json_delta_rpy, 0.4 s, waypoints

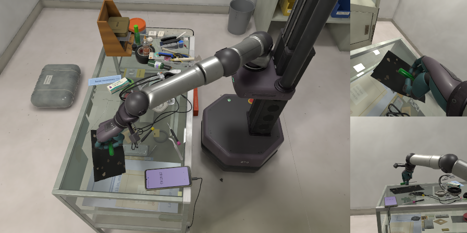R 649 521 795, 5 2 -100, 95 32 5, 5, tips 18 33 106, 18 60 107, 6 44 65, -10 43 57, -22 42 52. Camera 385 966 1631, 3 -58 -81, -100 -6 0

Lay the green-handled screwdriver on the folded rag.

{"arm": {"position": {"x": -0.1, "y": 0.3, "z": -9.2}, "rotation": {"roll": 0.1, "pitch": 0.0, "yaw": 0.0}, "grip": 0.03, "thumb": {"thumb_x": -0.1, "thumb_y": 1.6, "thumb_z": -1.4}, "index": {"index_x": 0.9, "index_y": -2.7, "index_z": -0.7}, "middle": {"middle_x": 0.0, "middle_y": 0.2, "middle_z": 0.7}, "ring": {"ring_x": -0.1, "ring_y": 0.2, "ring_z": -0.1}, "little": {"little_x": 0.3, "little_y": 0.0, "little_z": -0.1}}}
